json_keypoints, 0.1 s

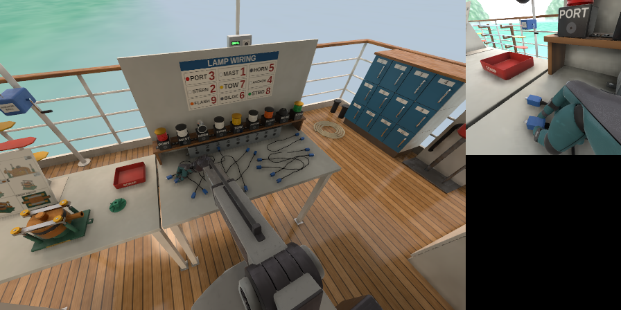R 727 150 15, -13 62 -77, 98 21 0, 0, tips 14 36 121, 18 60 122, 6 35 83, -8 31 75, -18 31 67. Base. Camera 27 135 836, 64 -31 -71, -44 -90 0
{"arm": {"points": [743.3, 74.9, 107.8, 717.4, 147.6, 15.4, 736.9, 151.8, 15.4], "thumb": [14.4, 35.9, 121.1], "index": [17.6, 60.1, 122.0], "middle": [6.2, 34.8, 83.5], "ring": [-8.4, 30.8, 75.2], "little": [-17.6, 31.3, 66.9]}, "base": [0.0, 0.0, 0.000]}

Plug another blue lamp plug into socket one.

{"arm": {"points": [743.3, 74.2, 108.8, 717.2, 146.8, 16.4, 737.2, 151.1, 16.4], "thumb": [20.3, 70.8, 101.1], "index": [23.6, 22.1, 102.0], "middle": [6.2, 32.8, 79.5], "ring": [-8.4, 29.8, 71.2], "little": [-15.7, 31.3, 63.0]}, "base": [0.2, 0.0, 0.000]}
